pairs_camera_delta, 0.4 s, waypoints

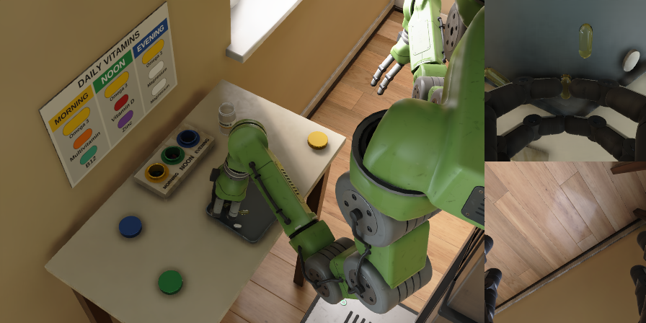R 450 -233 1617, 0 60 80, -93 30 -23, 126, tips 18 -74 147, 18 74 147, -18 74 147, -18 -74 147. L -49 105 1336, -24 58 78, -2 80 -60, 4, tips 18 10 130, 18 -10 130, -18 -6 129, -18 6 129. Base. Camera 1144, 0 -60 -80

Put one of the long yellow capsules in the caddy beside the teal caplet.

R: position x=-1 y=+0 z=+0 ring ring_x=+0 ring_y=+0 ring_z=+0 | L: position x=-57 y=-42 z=-9 rotation rx=-0.1 ry=+0.4 rz=+0.6 grip=-4 thumb thumb_x=+0 thumb_y=-2 thumb_z=-1 index index_x=+0 index_y=+3 index_z=-1 middle middle_x=+0 middle_y=+2 middle_z=-1 ring ring_x=+0 ring_y=-2 ring_z=-1 | base forward=+0 left=+0 turn_left=+0.0
